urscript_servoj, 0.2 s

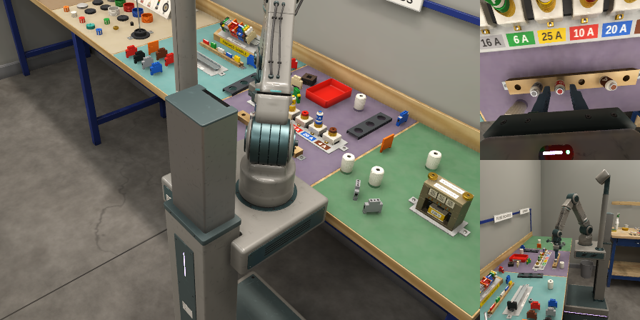R joints -44 29 6 124 -6 27 54, 332 309 56, 0 0 -100, 0 -100 0, 38. Torso joints 531. Base. Camera -638 -688 968, 52 59 -62, 77 -64 3
servoj([-0.7624, 0.5115, 0.1012, 2.1635, -0.1081, 0.4686, 0.9440])
rq_move(166)
set_torso([0.531])
set_base([0.000, 0.000, 0.0000])

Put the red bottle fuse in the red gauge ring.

servoj([-0.7689, 0.5436, 0.0933, 2.1665, -0.1146, 0.4317, 0.9488])
set_base([0.000, 0.000, -0.0002])
